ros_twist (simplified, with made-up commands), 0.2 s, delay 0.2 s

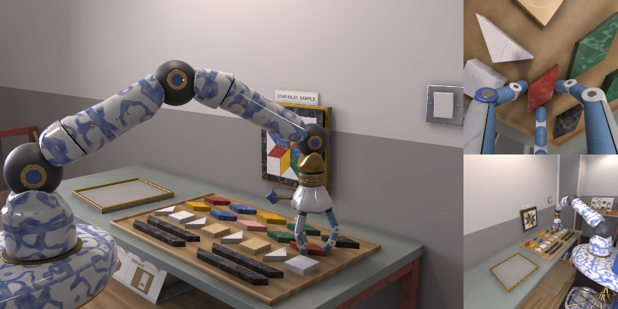R 566 -306 23, 0 0 -100, 99 13 0, 48, tips 0 -32 147, 28 16 146, -28 16 146. Base. Camera -317 -994 491, 66 72 -22, 73 -68 -2

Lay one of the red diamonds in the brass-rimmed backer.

twist: {linear: {x: 0.000, y: 0.000, z: 0.000}, angular: {x: 0.00, y: 0.00, z: 0.00}}
gripper: {position: 0.042}
thumb: {thumb_x: 0.000, thumb_y: -0.017, thumb_z: 0.002}
index: {index_x: 0.018, index_y: 0.006, index_z: 0.001}
middle: {middle_x: 0.011, middle_y: -0.007, middle_z: 0.002}
cmd_vel: {linear: {x: 0.000, y: 0.000}, angular: {z: 0.00}}
